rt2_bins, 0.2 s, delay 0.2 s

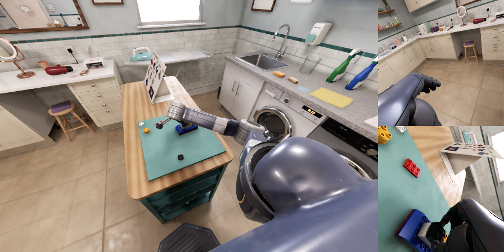R 565 -311 81, -5 -43 -90, 99 -13 1, 13, tips 14 28 124, 15 68 125, 6 45 63, -10 43 56, -22 41 51. L 233 390 245, 35 -17 -92, -79 -58 -19, 96, tips 15 12 123, 21 -106 124, 4 -106 125, -13 -107 122, -28 -104 102. Base. Head -33 45. Camera 99 -44 592, 59 -39 -71, -55 -84 0

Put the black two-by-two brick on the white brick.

0 128 129 131 127 127 128 212 127 121 129 127 135 129 128 128 128 128 128 128 128 128 128 128 128 128 128 128 128 0 128 128 128 128 128 128 128 128 128 128 128 128 128 128 128 128 128 128 128 128
